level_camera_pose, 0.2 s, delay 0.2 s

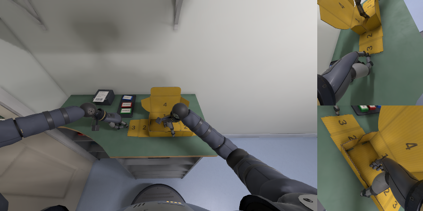R 67 581 335, 13 95 -29, -39 31 86, 84, tips 15 -3 125, 21 96 125, 4 96 125, -13 96 122, -27 97 106. L -265 596 355, -13 99 -6, -89 -14 -44, 0, tips 33 -78 95, 29 -110 121, 6 -40 64, -10 -38 59, -22 -37 54. Base. Head -2 47. Camera 1463, 0 73 68, 100 0 0
R517645334513595471461531586084t500500500i500500500m500500500r500500500l500500500 L434649339487599494411486456000t500500500i500500500m500500500r500500500l500500500 B500500500 E500500

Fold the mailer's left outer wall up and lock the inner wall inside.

R518649333515593467462536585086t500502499i500494501m498515499l500500501 L436649339487599494411486457000l501500500
